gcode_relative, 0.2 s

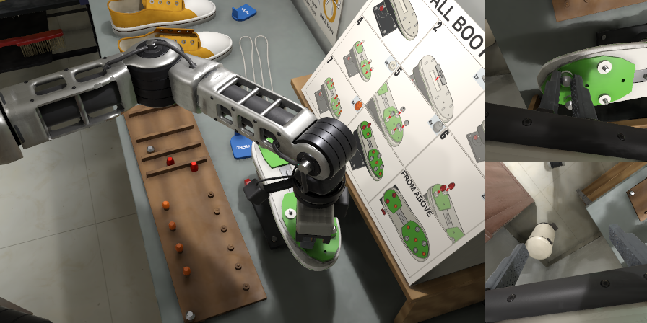R 321 -98 355, 0 0 -100, 0 100 0, 110. L 541 228 179, 0 0 -100, 0 100 0, 16. Base. Camera 474 -176 873, -5 61 -79, 100 9 0

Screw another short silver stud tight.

T2 G91 G1 X0.0 Y0.0 Z0.0 A0.0 B0.0 C-16.4 S8.6
